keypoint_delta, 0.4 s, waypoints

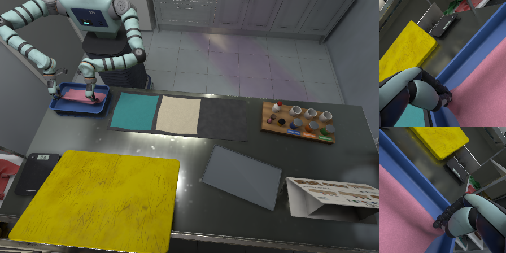R -779 999 689, 0 100 0, -9 0 -100, 0, tips 10 44 99, 17 35 102, 3 50 104. L -569 998 669, 1 100 0, 9 0 100, 0, tips 15 -38 102, 18 -42 105, 4 -35 104. Base. Camera 1055, 1 90 44, 100 -1 0

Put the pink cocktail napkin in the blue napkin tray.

R498514481499500498500500498t506518489i498487492m501492496 L498514481501500500501500500t503474485i496524486m501508495 B500500500
